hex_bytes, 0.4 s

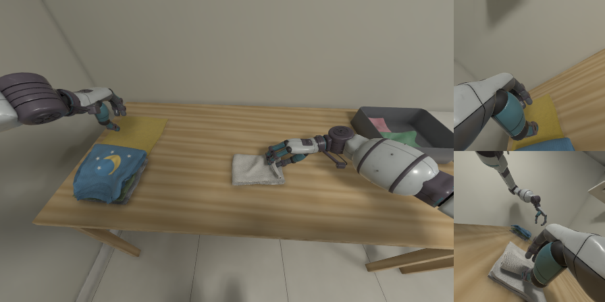R 198 561 431, -62 79 -1, -79 -62 -3, 27, tips 21 34 153, 30 81 155, 6 82 154. L -388 382 486, -1 97 26, 4 26 -97, 44, tips 21 -26 153, 30 -90 154, 6 -91 154. Base. Head 0 49. Camera 1396, 0 75 66, 100 0 0

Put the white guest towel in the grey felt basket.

8008037F1800800800BF680380D8007FF7DA7FF7FF7F2802800800800800800800A00800800800800800800800800800800800800800800
